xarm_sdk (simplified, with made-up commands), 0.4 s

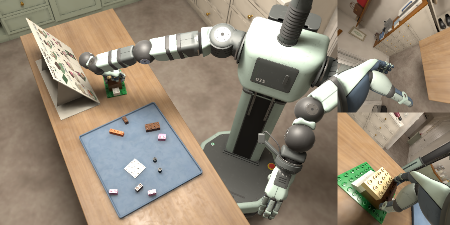R 149 -673 60, 0 -2 -100, -64 77 -2, 57, tips 12 5 105, 20 75 105, 6 75 105, -8 36 47. L 570 96 390, 0 0 -100, -100 0 0, 81, tips 13 10 103, 18 -89 104, 3 -89 105, -11 -90 102. Base. Camera 996 -12 1280, -53 -23 -82, -41 91 0
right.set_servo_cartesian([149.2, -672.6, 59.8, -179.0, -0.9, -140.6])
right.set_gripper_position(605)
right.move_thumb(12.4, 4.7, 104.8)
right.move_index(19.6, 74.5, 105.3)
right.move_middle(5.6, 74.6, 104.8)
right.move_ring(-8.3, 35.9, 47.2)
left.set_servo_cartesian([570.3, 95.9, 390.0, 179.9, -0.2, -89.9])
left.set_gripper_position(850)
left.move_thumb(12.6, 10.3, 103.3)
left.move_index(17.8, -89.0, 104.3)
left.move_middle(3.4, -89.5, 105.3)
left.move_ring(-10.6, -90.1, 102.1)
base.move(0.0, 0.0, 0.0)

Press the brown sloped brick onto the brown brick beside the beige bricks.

right.set_servo_cartesian([150.1, -670.6, 58.9, -179.0, -0.7, -140.1])
right.set_gripper_position(460)
right.move_thumb(12.5, 11.1, 104.3)
right.move_index(19.6, 71.6, 105.3)
right.move_middle(6.0, 71.1, 104.3)
right.move_ring(-8.3, 36.0, 47.2)
left.set_servo_cartesian([571.4, 91.2, 390.1, 179.8, 0.0, -89.9])
base.move(0.0, -0.1, 0.0)
